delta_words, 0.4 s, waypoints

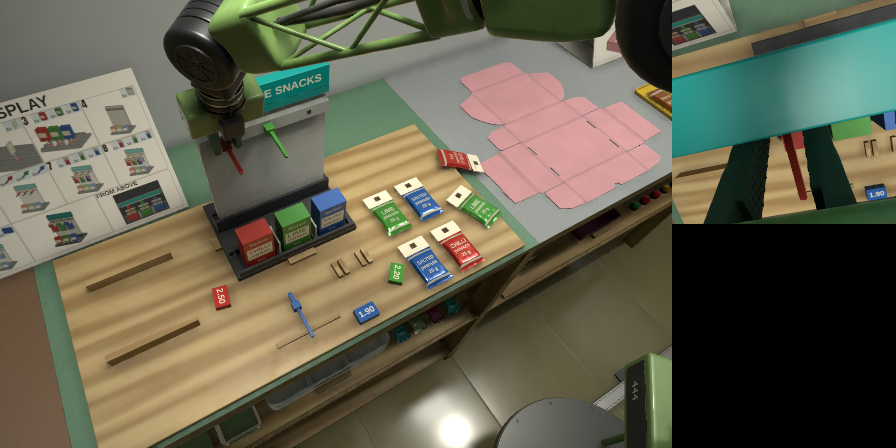R -156 541 527, -12 97 22, 87 0 49, 25. Base. Camera 806, 4 82 57, 100 -5 0

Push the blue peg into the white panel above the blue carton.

R right 18 up 26 near 31 tipaway 1 B500500500
